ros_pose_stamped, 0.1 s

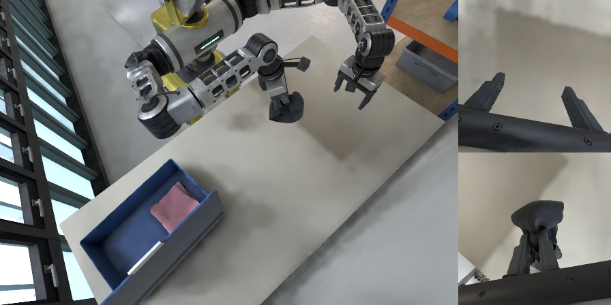R 414 49 227, 21 28 -94, 80 -60 0, 13. L 530 220 181, -1 0 -100, -100 -1 1, 85. Base. Camera 724 -338 883, -39 19 -90, 63 77 -11
right_pose: {position: {x: 0.4140, y: 0.0488, z: 0.2267}, orientation: {x: -0.880, y: -0.440, z: -0.158, w: 0.079}}
right_gripper: {position: 0.0135}
left_pose: {position: {x: 0.5301, y: 0.2205, z: 0.1813}, orientation: {x: 0.710, y: -0.705, z: -0.001, w: 0.003}}
left_gripper: {position: 0.0854}
base: {forward: 0.0000, left: 0.0000, turn_left: 0.000}

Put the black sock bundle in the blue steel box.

right_pose: {position: {x: 0.4227, y: -0.0136, z: 0.2379}, orientation: {x: -0.899, y: -0.404, z: -0.154, w: 0.067}}
right_gripper: {position: 0.0078}
